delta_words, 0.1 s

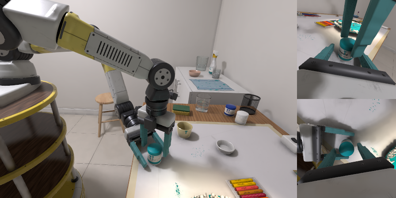R 27 366 393, 0 100 0, 84 0 -54, 75. L 30 408 389, 53 29 -80, -84 0 -55, 85. Camera 1178, 1 42 91, 100 -2 0

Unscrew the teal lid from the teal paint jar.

R right 0 tipaway 0 close 40 L left 1 close 40
